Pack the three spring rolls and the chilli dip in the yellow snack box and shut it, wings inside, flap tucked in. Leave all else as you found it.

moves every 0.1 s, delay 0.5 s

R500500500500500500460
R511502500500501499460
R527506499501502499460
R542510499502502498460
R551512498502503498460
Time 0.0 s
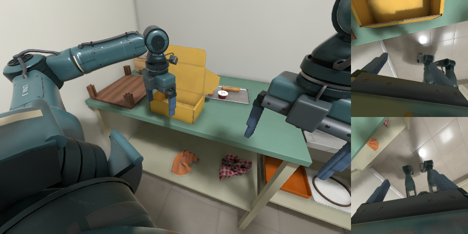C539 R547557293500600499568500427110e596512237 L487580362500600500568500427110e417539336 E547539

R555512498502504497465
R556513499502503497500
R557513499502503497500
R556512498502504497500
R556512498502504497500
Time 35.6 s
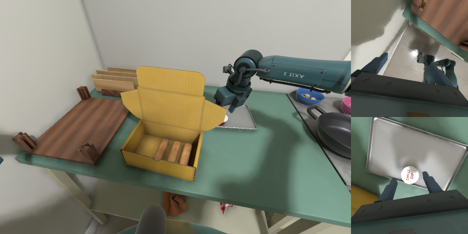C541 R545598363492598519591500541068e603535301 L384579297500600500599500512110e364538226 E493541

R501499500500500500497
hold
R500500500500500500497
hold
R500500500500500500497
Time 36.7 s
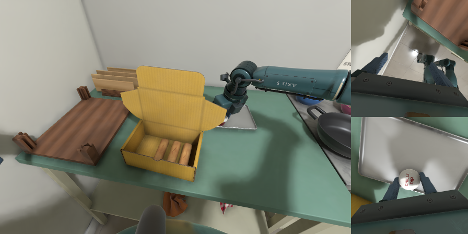C541 R545604364492598519591500541052e603538302 L384579297500600500599500512110e364538226 E493541

R500497500
R500484498
R501469495500499500500
R500458487500497500500e509482491
R499454479500495500500e511479488
R498453474500494500500
R498455472500493500500
R497454472500492500500
R497454471499492500500
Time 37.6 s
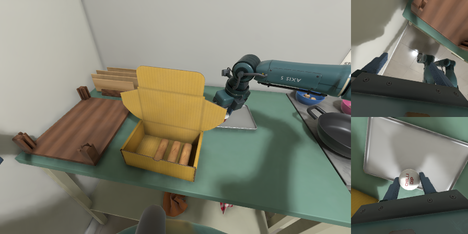C541 R545595362491598519591500542051e605533300 L384579297500600500599500512110e364538226 E493541

R496456471499493500500
R493458469500493500500
R484469464500492500500e499484495
R474481461499491500500e494484500
R467492460499491500500
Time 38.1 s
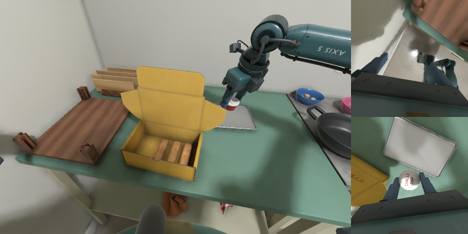C541 R544570348489598518585500553051e610525293 L384579297500600500599500512110e364538226 E493541

R463501461499492500500
R460506462499492500500
R459508466500492500500e476487515
R457515479500492501500
R455521495499492501500
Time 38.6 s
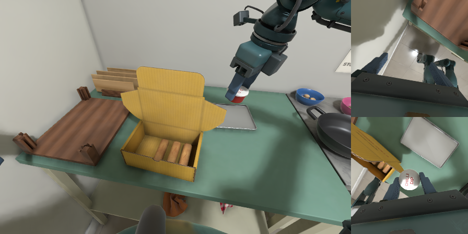C541 R537554331487598516577500564051e610519291 L384579298500600500599500512110e364538226 E493541

R455527508499492500500
R458528517500492500500
R459529520500492501500e463510520
R459530521500493501500
R459530521501493500500
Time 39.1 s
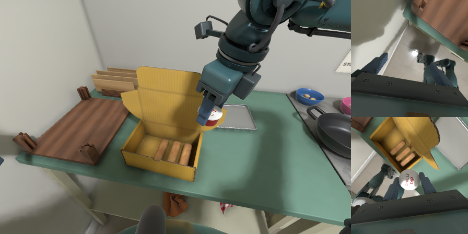C541 R516557313485598514566499575051e598513299 L384579298500600500599500512110e364538226 E493541

R461528521501493500500
R468524518501494501500
R476518514501495501500
R487509508
R496503503
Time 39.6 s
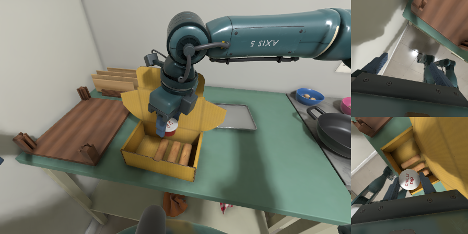C541 R491574322483598510554500584051e572519313 L384579297500600500599500512110e364538226 E493541

hold
hold
hold
hold
R500512501
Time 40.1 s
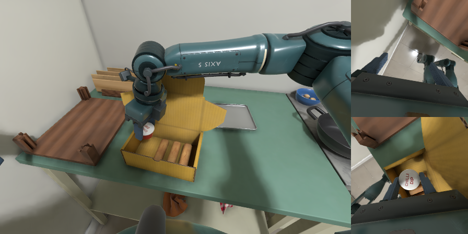C541 R478584328482598509546500589051e562525316 L384579297500600500599500512110e364538226 E493541

R500525502
R499533502
R498534502
R498528501
R499520500
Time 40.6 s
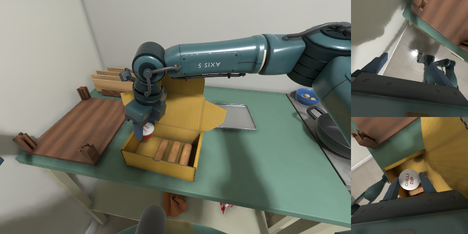C541 R478586329481598510546500589051e562526316 L384579298500600500599500512110e364538226 E493541

R500515499
R500513500500500500507e499502500
R500508500e499500500
hold
hold
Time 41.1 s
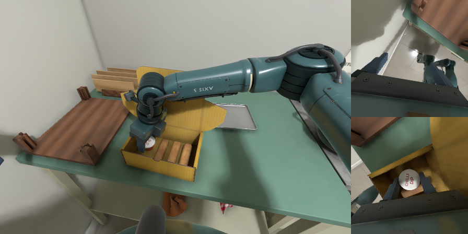C541 R477601329482598510546500589051e560534318 L384579297500600500599500512110e364538226 E493541

hold
hold
R500484500 L512499512501504500460
R501467500 L524498525502509499460
R503456499500501500500 L532497535503513499460
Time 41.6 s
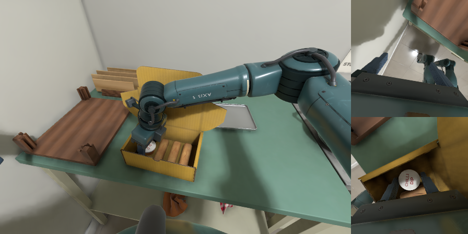C541 R477605329481598510546500589058e560535318 L384579297500600500599500512110e364538226 E493541

R508456496500504500472 L536497538504514498460
R519468491500510500500 L538497540504515498460
R530484486500516501500 L538497540504515499460e514479542
R536492484501518501500 L539497541504515499461e517481542
R538493485501518501500 L539496541504515498500e519485541
R537492488500518501500 L538497540504515498500e521489540
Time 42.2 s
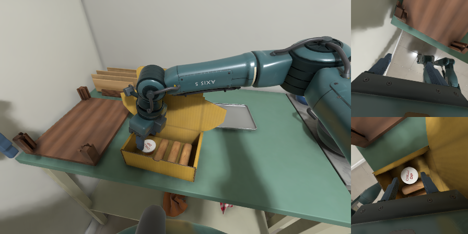C541 R478590329482598510547500588057e563526316 L395578309501600503600499497082e366530240 E493541

R536493491500518501500 L539497541505515498500e524491539
R531495495500515501500 L538497540504515498500
R524496499500511500500 L537497539504514498500
R513498501500506500500 L530498532504512499500
L523498524503509499500
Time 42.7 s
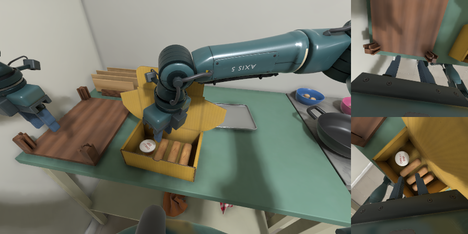C541 R495582322484597517571500570030e580520311 L416577331506599509595497469037e376521263 E493541

L512499514502505499500
hold
hold
hold
B499500499
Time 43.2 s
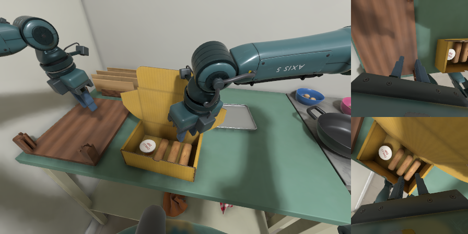C541 R508580320486597521584500554030e590519307 L435575350511598513584498446030e389520280 E493541

L500500500 B497504497
B492511493
B486518488
B481524483
B478529480
